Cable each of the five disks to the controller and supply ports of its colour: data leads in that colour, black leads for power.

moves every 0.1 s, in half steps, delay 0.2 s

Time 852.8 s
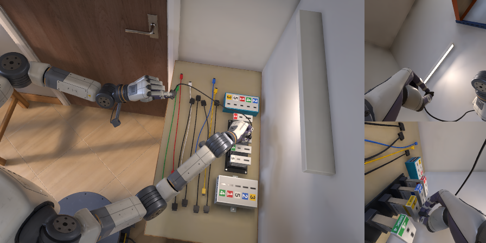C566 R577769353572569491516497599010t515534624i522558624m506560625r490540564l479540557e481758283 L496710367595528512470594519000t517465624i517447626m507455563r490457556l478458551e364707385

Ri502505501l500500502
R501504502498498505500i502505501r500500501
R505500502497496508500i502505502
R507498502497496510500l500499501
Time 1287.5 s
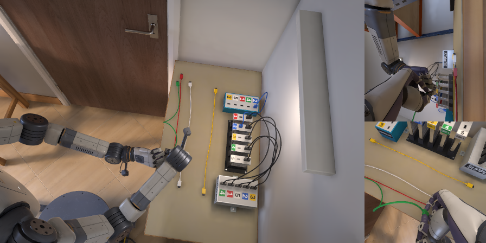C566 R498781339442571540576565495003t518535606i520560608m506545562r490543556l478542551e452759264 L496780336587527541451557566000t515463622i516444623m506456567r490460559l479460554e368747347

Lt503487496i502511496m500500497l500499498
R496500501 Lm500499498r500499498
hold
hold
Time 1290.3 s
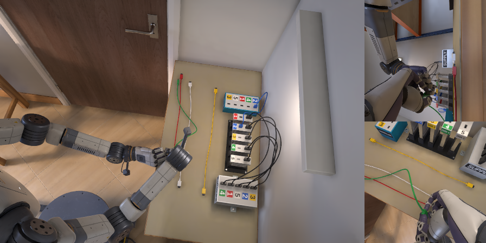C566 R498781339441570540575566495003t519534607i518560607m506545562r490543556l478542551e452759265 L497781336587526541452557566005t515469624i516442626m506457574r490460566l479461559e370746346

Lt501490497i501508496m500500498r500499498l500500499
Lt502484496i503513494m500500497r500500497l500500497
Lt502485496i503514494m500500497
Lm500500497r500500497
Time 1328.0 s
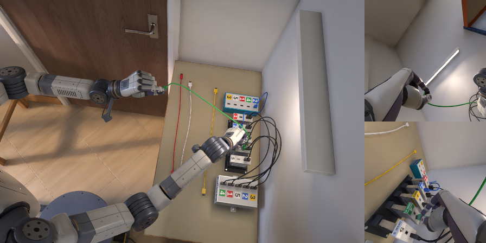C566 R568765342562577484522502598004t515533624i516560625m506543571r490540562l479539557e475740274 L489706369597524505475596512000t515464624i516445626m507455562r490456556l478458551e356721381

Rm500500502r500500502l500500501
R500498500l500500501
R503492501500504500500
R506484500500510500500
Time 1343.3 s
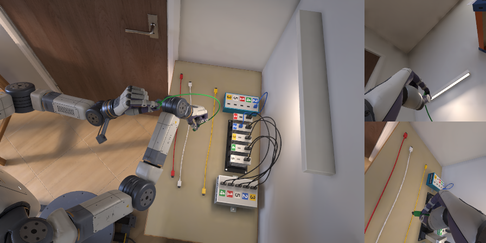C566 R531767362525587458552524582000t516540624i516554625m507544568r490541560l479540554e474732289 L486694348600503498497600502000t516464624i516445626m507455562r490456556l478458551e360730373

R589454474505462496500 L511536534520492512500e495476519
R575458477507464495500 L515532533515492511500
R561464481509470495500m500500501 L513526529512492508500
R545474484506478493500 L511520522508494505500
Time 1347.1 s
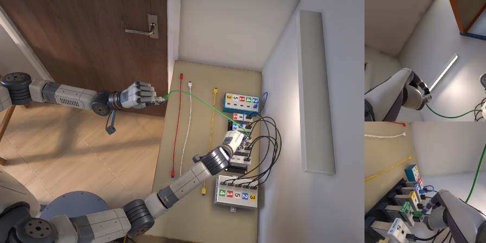C566 R569762341569573502509488599000t516540624i516554625m507544569r490541562l478540555e471745269 L490705359599513508486597520000t516464624i516445626m507455562r490456556l478458551e359724378

R497504499503490497500
hold
R499502498502496499500
hold
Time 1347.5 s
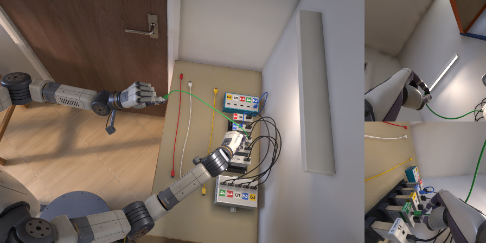C566 R569762341570571506505487599000t516540624i516554625m507544569r490541562l478540555e472745267 L490705359599513508486597520000t516464624i516445626m507455562r490456556l478458551e359724378

hold
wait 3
R498502501
R498502501499500498500
R498504501
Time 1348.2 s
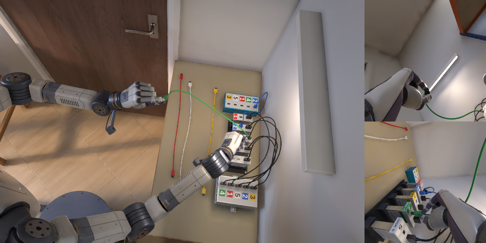C566 R568763341570571507504486599000t516540624i516554625m507544569r490541562l478540555e472746267 L490705359599513508486597520000t516464624i516445626m507455562r490456556l478458551e359724378

hold
R500504500
R500506500
R500508500
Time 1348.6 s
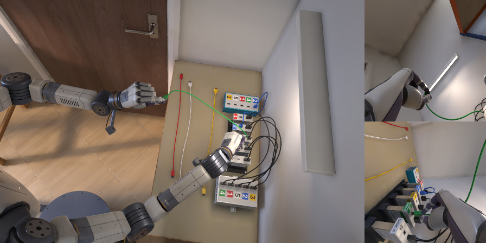C566 R568763341570571507504487599000t516540624i516554625m507544569r490541562l478540555e471746267 L490705359599513508486597520000t516464624i516445626m507455562r490456556l478458551e359724378

R500508500
R502508499
hold
hold
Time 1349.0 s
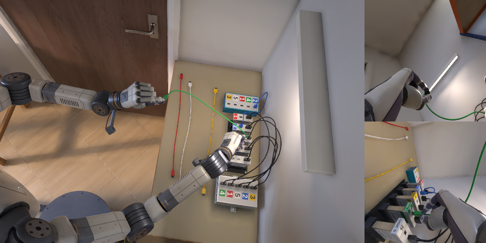C566 R568763341571571507504487599000t515540624i516555625m507544569r490541562l478540555e471746266 L490705359599513508486597520000t516464624i516445626m507455562r490456556l478458551e359724378

hold
hold
R500504500
R500502500
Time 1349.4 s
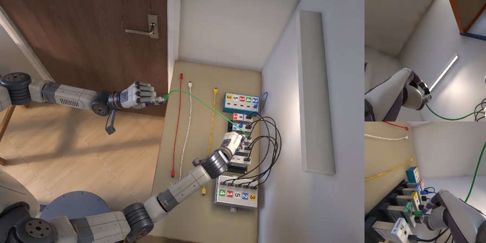C566 R568763341571571507504486599000t515540624i516555625m507544569r490541562l478540555e471746266 L490705359599513508486597520000t516464624i516445626m507455562r490456556l478458551e359724378

R500498500
R502496499
hold
hold
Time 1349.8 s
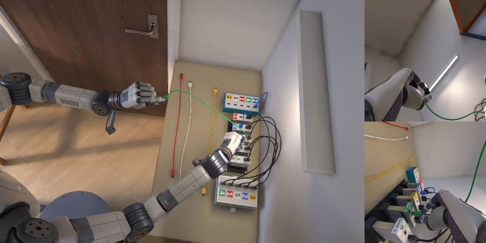C566 R568763341570571507504487599000t515540624i516555625m507544569r490541562l478540555e471746266 L490705359599513508486597520000t516464624i516445626m507455562r490456556l478458551e359725378

hold
Rr499500499
R500502500m500500499l500500499
Rm500500498r500501498
R500504500
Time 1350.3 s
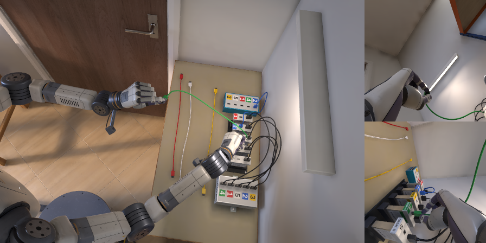C566 R568763341570571507504487599000t515540624i516555625m507544569r490541561l478540555e471746266 L490705359599513508486597520000t516464624i516445626m507455562r490456556l478458551e359724378

R500506500l501501499
R500508500
R500508500
R502508499
Rl500499500
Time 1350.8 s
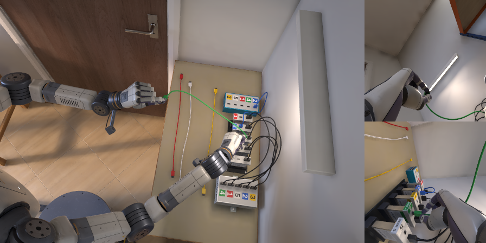C566 R568763341570571507504487599000t515540624i516555625m507544567r490542560l479541554e471746266 L490705359599513508486597520000t516464624i516445626m507455562r490456556l478458551e359724378

Rm500500501r500500501l500499501
hold
Rr500499501l500500501
Rm500500501
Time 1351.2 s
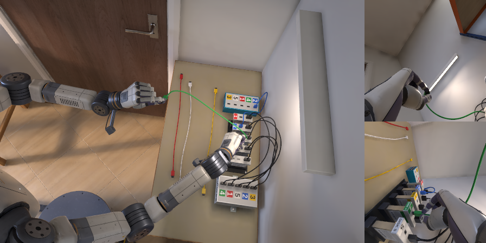C566 R568763341571571507504486599000t515540624i516555625m507544568r490542560l479540554e471746266 L490705359599513508486597520000t516464624i516445626m507455562r490456556l478458551e359724378

Rr500500501
hold
Rl501500501
R500504500
R500502500
R501498502
R501494502
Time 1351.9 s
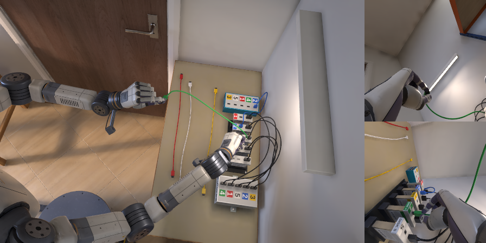C566 R568763341570571507504487599000t515540624i516555625m507544569r490541562l479540556e471746266 L490705359599513508486597520000t516464624i516445626m507455562r490456556l478458551e359725378

L500500500
hold
Rm500500499r499500499l500500499
Rr499500498l500500498
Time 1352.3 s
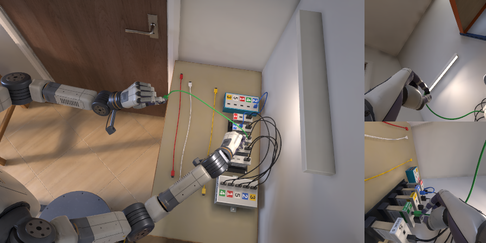C566 R568763341570571507504487599000t515540624i516555625m507544569r490541561l479540556e472746266 L490705359599513508486597520000t516464624i516445626m507455562r490456556l478458551e359725378

Rm500500498
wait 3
Rr500501499
R501500497
hold
hold
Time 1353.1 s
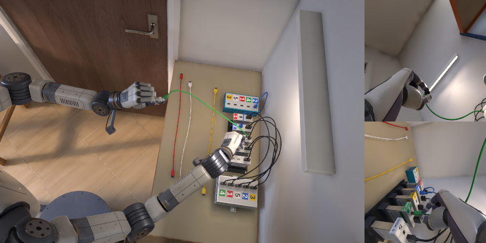C566 R568763341570571507504487599000t516540624i516554625m507544567r490542559l479540554e472746266 L490705359599513508486597520000t516464624i516445626m507455562r490456556l478458551e359725378

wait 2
R500502500
R500504500
hold
R500504500
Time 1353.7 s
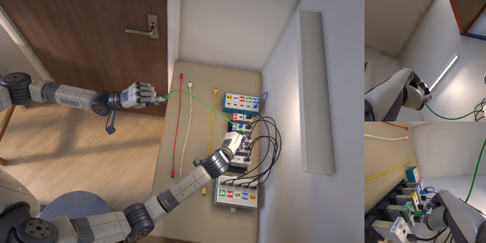C566 R568763341570571507504487599000t516540624i516554625m507544567r490542559l479540554e472746266 L490705359599513508486597520000t516464624i516445626m507455562r490456556l478458551e359725378

R500506500
R500508500
hold
hold
Rr500499501
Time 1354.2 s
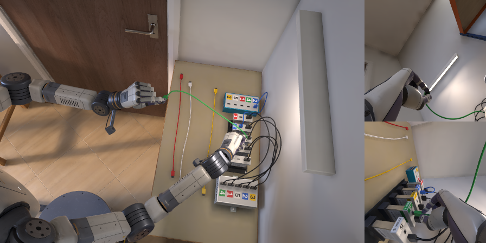C566 R568763341570571507504487599000t515540624i516554625m507544567r490542559l479540554e472746266 L490705359599513508486597520000t516464624i516445626m507455562r490456556l478458551e359725378

Rm499500501l500500501
hold
Rm500500502r500500501
Rr500500501l501500501
Rr500500501
hold
R501508502
R501510502
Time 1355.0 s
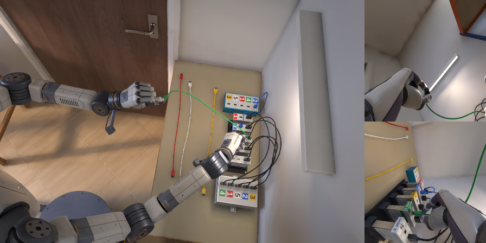C566 R568763341570571507504487599000t515540624i516555625m507544569r490541561l479540555e472746266 L490705359599513508486597520000t516464624i516445626m507455562r490456556l478458551e359725378

R501512502
R502514499
R502514499
hold
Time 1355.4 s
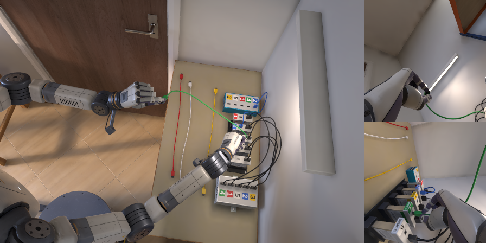C566 R568764341571570507504486599000t515540624i516555625m507544569r490541561l479540555e471746266 L490704359599513508486597520000t516464624i516445626m507455562r490456556l478458551e359725378

hold
hold
hold
hold
R502516499m500500501
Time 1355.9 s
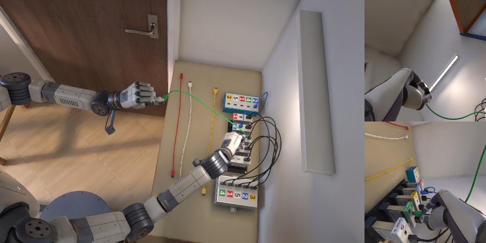C566 R568764341571570507504486599000t515540623i516555625m507544569r490541561l479540555e471746266 L490704359599513508486597520000t516464624i516445626m507455562r490456556l478458551e359725378

R502520499r500500501l500500501
R502524499
R504528499
R504532499
R506536498e495504504
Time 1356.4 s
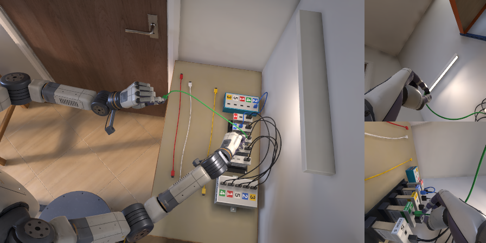C566 R568764341571570508504486599000t514541623i516555625m507544570r490541562l479540556e471746266 L489704359599513508486597520000t516464624i516445626m507455562r490456556l478458551e359724378

hold
hold
R503530497
hold
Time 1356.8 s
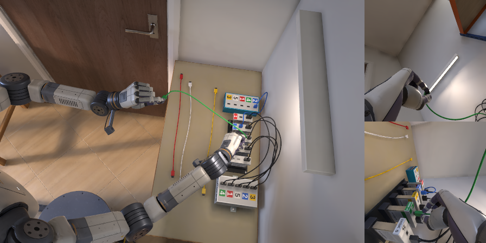C566 R569765341571569508503485599000t514542623i516557625m507544570r490541562l479540556e471746267 L489704359599513508486597520000t516464624i516445626m507455562r490456556l478458551e359725378

hold
hold
hold
hold
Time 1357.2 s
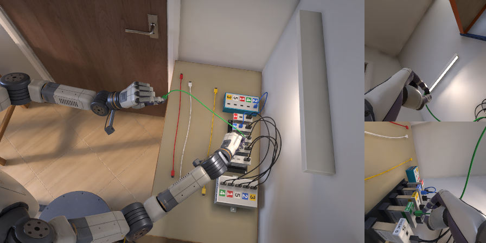C566 R569765341572569508503485599000t514542623i516557625m507544570r490541562l479540556e471746267 L489704359599513508486597520000t516464624i516445626m507455562r490456556l478458551e359725378

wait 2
R502528495
R502528493
R501528491
R500530489
R501532491
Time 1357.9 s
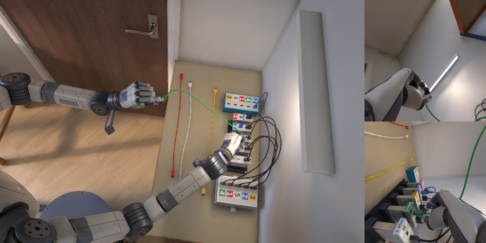C566 R569765341571569508503485599000t514542623i516558625m507544570r490541562l479540556e471746267 L489704359599513508486597520000t516464624i516445626m507455562r490456556l478458551e359725378

R502530493i501492498
hold
hold
Li502512495
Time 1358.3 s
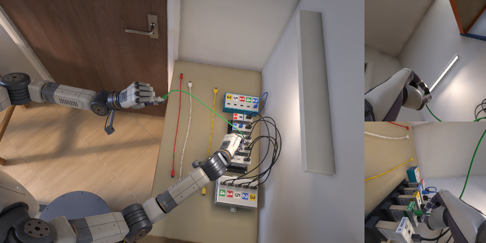C566 R568766340571569508503485599000t514542623i516558626m507544570r490541562l479540556e470747266 L489704359599513508486597520000t516464624i516445626m507455562r490456556l478458551e359725378

hold
hold
hold
R503512497498500501500 Li502512496
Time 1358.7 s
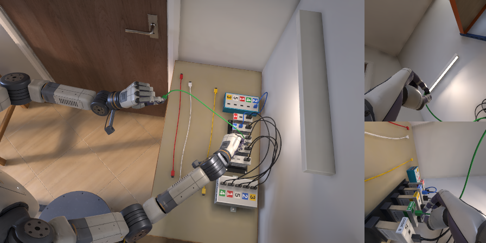C566 R568766340571569508503485599000t514542623i516558626m507544570r490541562l479540556e470747266 L489704359599513508486597520000t516464624i516445625m507455562r490456556l478458551e359725378

R499496498500500500500 Lt501491498i502511497
hold
R500502500t501502499
Rt501499500i501497499m500500501r500499501 Li501510496
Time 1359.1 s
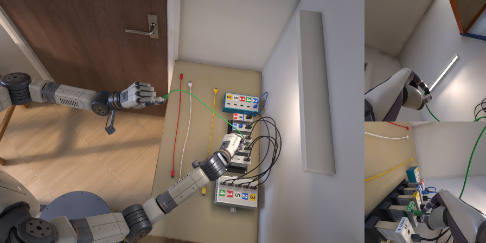C566 R568765341571569508503485599000t515542623i516556625m507544570r490541562l479540556e470748265 L490705359599513508485597520000t516464625i517445626m507455562r490456556l478458551e359725378

Rt500492501i499504500m500500502r500500502l500500502 Lm500500501
Rt500488501i499508500r500499503
Rt500489501i499508500m499500502r500500502
Ri499507500m499500502r500500502l500500501
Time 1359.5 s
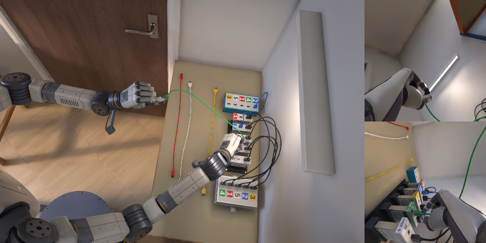C566 R568765340571569508503485599001t515535624i516560625m507544572r490541564l478540558e470747265 L490704359599513508486597520000t516464625i516445626m507455563r490456556l478458551e359725378

Ri500503500r500500501
Ri500501500m500500501
R497498499i500499500l501499501
R484494498 Lr500501501
R464490497
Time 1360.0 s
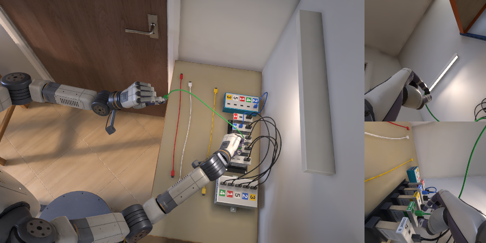C566 R568765340571569508503485599010t515529624i515565625m506544574r490540566l478540559e470748265 L490705359599513508486597520000t516464625i516445626m507455563r490456556l478458551e359725378

R441484491
R423482483
R408484467e437546464 L500508504504498500500
R398484454499500503500e429546457 L502518510511496502500
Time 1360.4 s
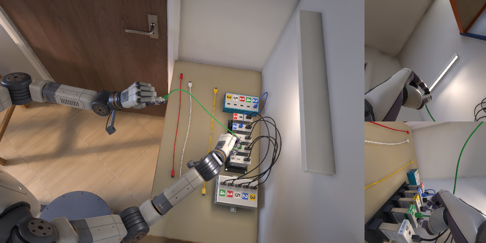C566 R559763339572569508503485599010t515529624i515564625m506544574r490540566l479539560e463753261 L490705359599513508486597520000t516464625i516445626m507455563r490457557l478458551e359725378

R395476461497494508500e446532461 L506536521521494505500
R395462485493486516500t500495500i500505500e474514478 L512552530531492507500
R412448523492480523500 L514568537540488510500
R425440555488476530500 L517576543549486511500
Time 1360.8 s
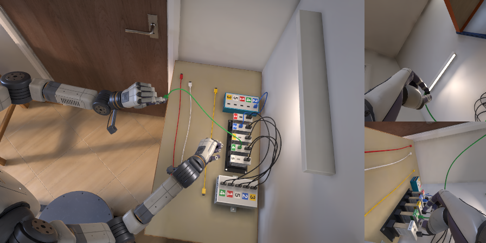C566 R539758332569571509501486599010t515529624i515565625m506544574r490540566l479539560e453760254 L491710362598514512483594529000t516464625i516445626m507455563r490457557l478458551e359722379

R441434574486474531500 L516576541553486509500
R448432582486472531500 L515572539557486508500
R450432586487474533500 L515566533558486505500
R450430586487474533500e541430604 L515562528558486505500
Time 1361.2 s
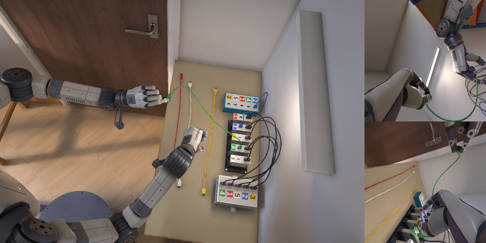C566 R524747343553584513487492599017t515524624i515569625m506544574r490540566l479539560e462753266 L494724370596513526474578557000t516464625i516445626m507455563r490457557l478458551e362720379

R450430588488476530500e529424607 L514556525560488505500
R451432590487478528500 L513552523559488503500
R454438591486480529500e527410586 L512544519558490501500
R455444588485480527500e528404573 L512540515556492502500e525498486
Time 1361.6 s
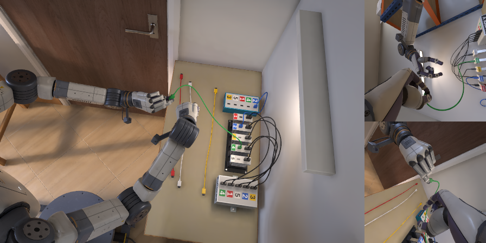C566 R513734361531594513471496596017t515524624i515569625m506544574r490540566l479539560e470737287 L497736377592502538466548581000t516464625i516445626m507455563r490457557l478458551e367720376

R464468578488484524500e524416551 L511532511550494502500e523496487
R472496567491486521500e512438536 L509524507541494501500e518498486
R484522543494492513500 L506518504530496499500e513502489
R493532522 L505512502523496499500
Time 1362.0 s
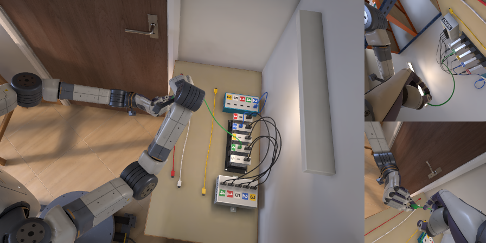C566 R504725378512599506460500592017t515524624i515569625m506544574r490540566l479539560e474720299 L499742380590486541461516591000t516464625i516445626m507455563r490457557l478458551e371720373

R498524507501500502500
L502500499504500500500
hold
hold
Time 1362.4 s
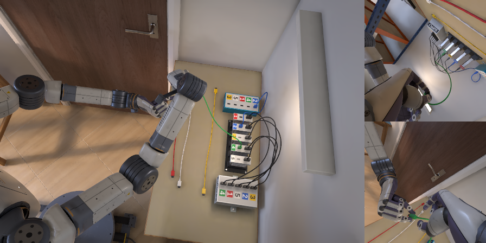C566 R503730382507600504457499590017t515524624i515569625m506544574r490540566l479539560e474720300 L500744380589480541459503591000t516464625i516445626m507455563r490457557l478458551e372720372

hold
R504512500500504500500
R506522500502508499500 L500500500
R506532500502508499500
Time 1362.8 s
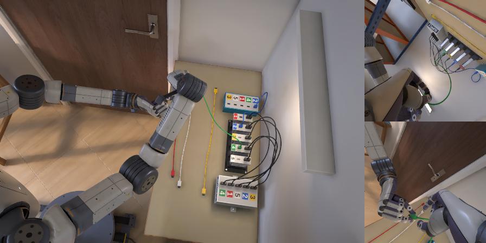C566 R503730382507600504458499591017t515524624i515569625m506544574r490540566l479539560e474720300 L500744380589480540460503591000t516464625i516445626m507455563r490457557l478458551e372720372

R504534500500506500500t500505500i500495500
R503530501500504500500
R503524501i500495500
Rt500499500i500499500
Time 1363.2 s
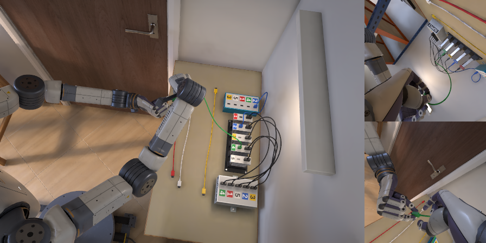C566 R504736382508600505462499593012t515527624i516566625m506544574r490540566l479539560e473724298 L500744380589480540460503591000t516464625i516445626m507455563r490457557l478458551e372720372

R500504500t500504499i500495499r500500499l500500499
Rt500502500i500498500r500500501l500501500
Rt500504499i500496499r500500499l500500499
Rt500502501i500497501r500500501l500500501
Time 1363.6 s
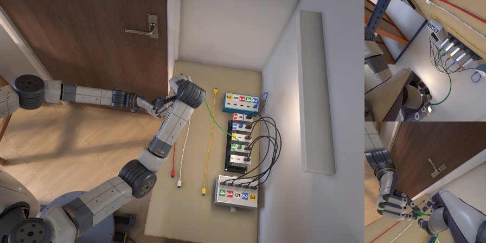C566 R504738382508600505462498593007t515530624i516562625m506544574r490540566l479539559e472725298 L500744380589480540460503591000t516464625i516445626m507455563r490457557l478458551e372720372

Rt500503500i500496500
Rt500502501i500496501
Rt500504500i501494500
Rt500504500i501494500
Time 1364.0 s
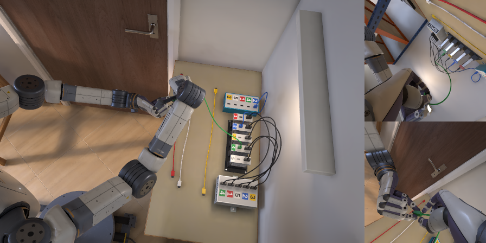C566 R504738382508600505462498593003t515533624i516558626m506544574r490540566l479539560e472725298 L500744380589480540460503591000t516464625i516445626m507455563r490457557l478458551e372720372

Rt500505500i501494499
Rt500504500i500499499
Rt500504500 Lt500491497i502509497
Rt500505500
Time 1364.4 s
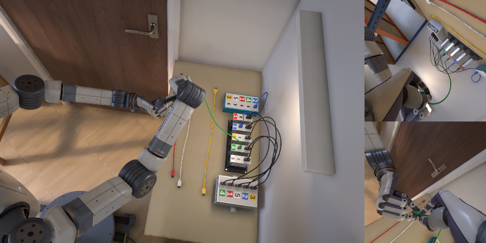C566 R504738382508600505462498593000t515537625i516554626m506544574r490540567l479539560e472725298 L500744380589480540460503591000t516464625i516445626m507455563r490457557l478458551e372720372

Rt500505500
Rt500506500i500499500
Rt500504499i500496499r500500499
Rt501509497i502491497m500500498r500500498l500500498
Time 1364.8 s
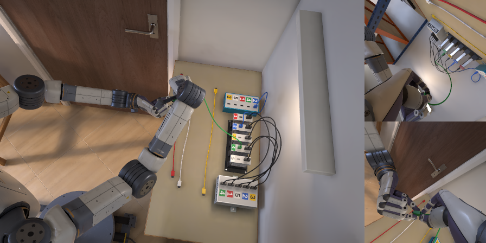C566 R504738382508600505462498593000t515541625i516557626m506544574r490540567l479539560e472725298 L500744380589480540460503591000t516464625i517445626m507455563r490457557l478458551e372720372

Rt501509496i502489496m500500497r500500497l501500497
Ri502491497m500500497r500500497
Rm500500497r500500497l501501497
Rm500500497r500500497
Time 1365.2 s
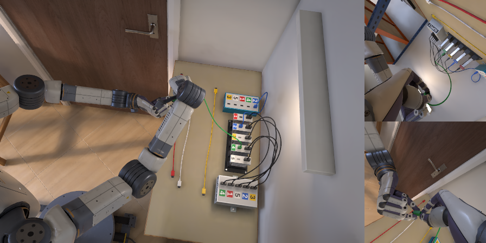C566 R504738382508600505462498593000t516543624i517554625m506544571r490540564l479539557e472725298 L500744380589480540460503591000t516464625i517445626m507455563r490457557l478458551e372720372

Rt500509497i501492497m500500497r500500497l500500498 Lt499496499i500505499
Rm500500497r500500497l500500498 Lt500501500i500501500
Rm500500497l500500498 Lt500502500i500498500
Rt500510497i501491497m500500497r500501497l500501498 Lt500504500i500496500
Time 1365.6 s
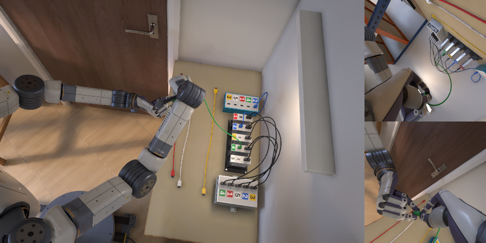C566 R504738382508600505462498593000t516543624i517553625m506544567r490540560l479540555e472725298 L500744380589480540460503591000t516464625i516444626m507455563r490457557l478458551e372720372

Rm500500497l500501498 Lt500508499i499490499m500500502r500501502l500501501
Rl500501498 Li499492499m500499504r500501504l501503503
Rt501510496i502490496m500501498r499501498 Lt500503500m500500505l501502505
Rt501510496i502490496l500501499 Lt499500500i499499500m500503505r500503504l501501503
